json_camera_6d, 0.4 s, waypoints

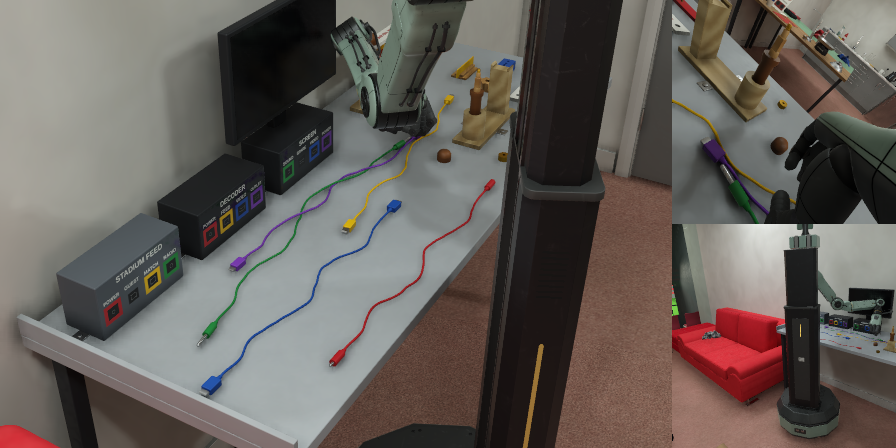R 155 -199 2125, 0 83 56, 96 16 -24, 17, tips 22 31 129, 23 82 130, 8 52 90, -13 49 80. Base. Camera 1073, 0 -83 -56
{"arm": {"position": [0.155, -0.199, 2.125], "rotation": [0.293, -0.535, 0.792, 0.956, 0.164, -0.243], "gripper": 0.017, "thumb": [0.022, 0.031, 0.129], "index": [0.023, 0.082, 0.130], "middle": [0.008, 0.052, 0.090], "ring": [-0.013, 0.049, 0.080]}, "base": [0.000, 0.000, 0.000]}

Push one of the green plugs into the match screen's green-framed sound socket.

{"arm": {"position": [0.151, -0.198, 2.133], "rotation": [0.263, -0.537, 0.802, 0.965, 0.152, -0.214], "gripper": 0.017, "thumb": [0.022, 0.031, 0.129], "index": [0.023, 0.082, 0.130], "middle": [0.008, 0.052, 0.089], "ring": [-0.013, 0.048, 0.079]}, "base": [0.000, 0.000, 0.000]}
